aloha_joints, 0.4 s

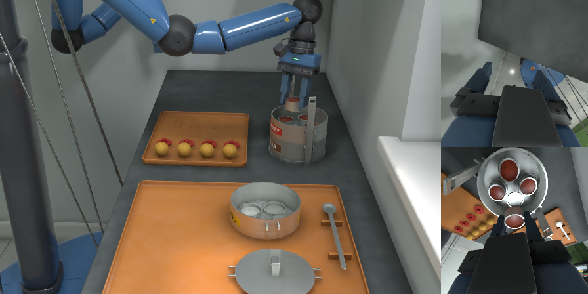R joints -1 39 66 -8 -112 -51, 630 -233 978, -11 -13 -99, 76 -65 0, 41. L joints 32 -15 139 0 -113 -32, 303 356 967, 14 9 -99, 1 -100 -9, 94. Torso joints 740. Base. Camera 275 -1475 1494, 12 88 -45, 99 -13 0
[0.562, -0.268, 2.419, -0.001, -1.978, -0.563, 1.00, -0.020, 0.689, 1.158, -0.140, -1.959, -0.887, 0.44, 0.740, 0.000, 0.000, 0.000]

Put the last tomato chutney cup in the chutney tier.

[0.562, -0.269, 2.420, -0.001, -1.977, -0.562, 1.00, -0.013, 0.680, 1.126, -0.138, -1.917, -0.888, 0.39, 0.740, 0.000, 0.000, 0.000]
